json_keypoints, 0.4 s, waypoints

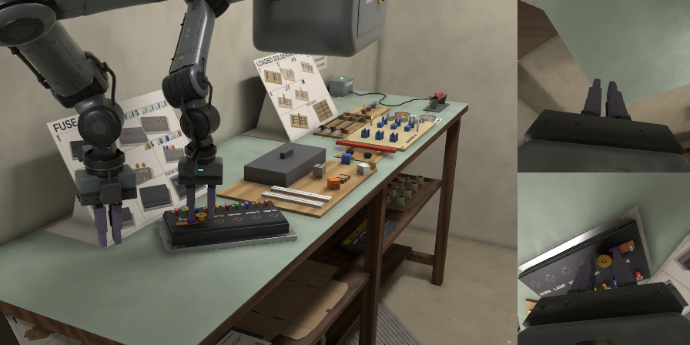R 280 -74 73, 1 0 -100, 93 37 1, 33. L 301 260 152, 0 0 -100, -71 -71 0, 14. Base. Camera -324 1191 649, 33 -89 -33, -94 -35 1
{"right": {"points": [279.5, -74.6, 193.3, 255.9, -84.1, 73.1, 304.8, -64.3, 73.6]}, "left": {"points": [300.2, 260.0, 271.5, 288.5, 247.6, 151.5, 312.6, 271.6, 151.5]}, "base": [0.0, 0.0, 0.000]}

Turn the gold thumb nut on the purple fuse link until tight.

{"right": {"points": [279.7, -75.1, 193.5, 275.7, -83.2, 73.4, 284.4, -65.1, 73.6]}, "left": {"points": [300.3, 260.0, 271.7, 288.6, 247.5, 151.7, 312.6, 271.6, 151.7]}, "base": [-0.1, -0.2, 0.000]}
